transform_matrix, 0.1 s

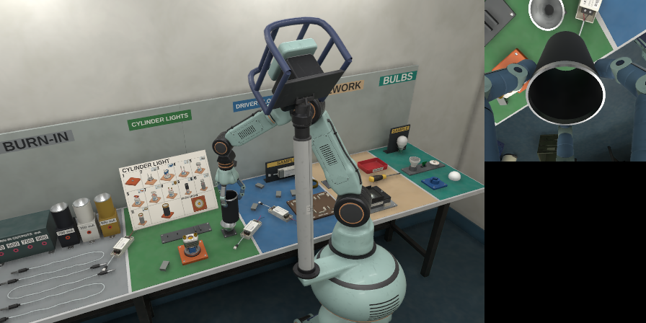R 299 362 236, 0 0 -100, -91 -41 0, 66, tips 0 -41 146, 36 20 146, -36 20 146. Base. Camera -864 642 1082, 83 -25 -49, -31 -95 -5
matrix: 0.410 -0.912 0.001 0.299 -0.912 -0.410 -0.002 0.362 0.002 0.000 -1.000 0.236; gripper: 0.066; thumb: 0.000 -0.041 0.146; index: 0.036 0.020 0.146; middle: -0.036 0.020 0.146
base: 0.000 0.000 0.000

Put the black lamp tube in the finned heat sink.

matrix: 0.541 -0.841 0.003 0.297 -0.841 -0.541 0.007 0.418 -0.004 -0.006 -1.000 0.234; gripper: 0.051; thumb: 0.000 -0.023 0.142; index: 0.016 0.007 0.139; middle: -0.015 0.008 0.140
